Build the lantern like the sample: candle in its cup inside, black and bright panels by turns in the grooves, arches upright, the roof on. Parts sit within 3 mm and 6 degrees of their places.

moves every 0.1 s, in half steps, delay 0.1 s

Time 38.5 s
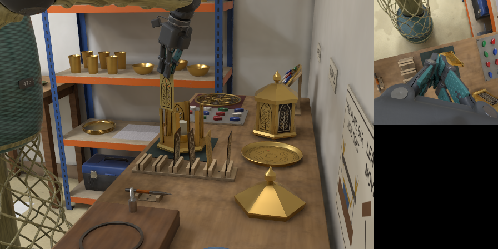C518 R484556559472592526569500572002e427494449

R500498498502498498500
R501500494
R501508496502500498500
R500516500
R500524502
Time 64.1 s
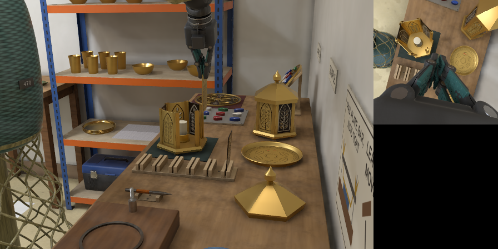C518 R513554546509592537597501476002e418481446

R490502578e525488543
R494506556e518494534
R496508536e513500520
R497510520
R498504510
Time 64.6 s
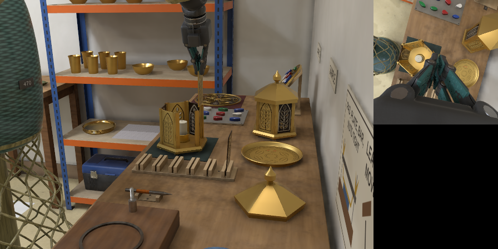C518 R510555565509592537597500476002e424479456

hold
hold
hold
R498504500
R498508498
R500512498
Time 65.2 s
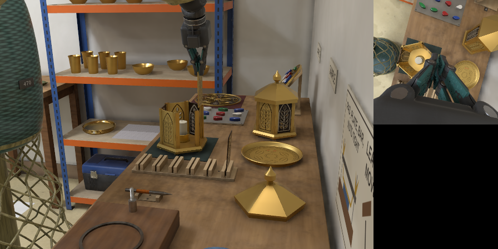C518 R510556566509592537597500476002e425479457

R500516500
R500526502
R500534502
R500544500
R500550500e511526496
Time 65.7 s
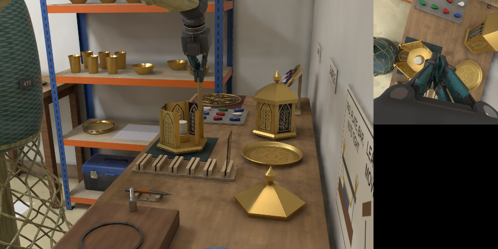C518 R510562566509592537597500476002e426481457

R500556500
R500558498
R500556500
R500552502
R500548500e513530498
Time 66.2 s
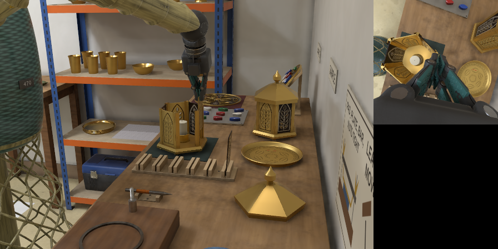C518 R510577566509592538597500476002e430488457

R500538500e509526495
R500524500e506514501
R500514500e504506503
R500506502e502504500
hold
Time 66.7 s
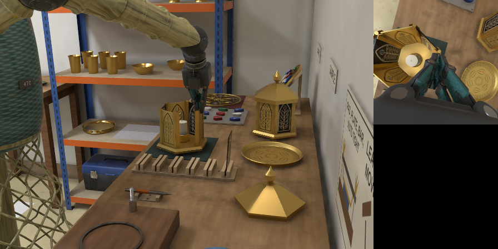C518 R510587566509592537597500476002e432493457

hold
hold
R500500500500500500524
hold
hold
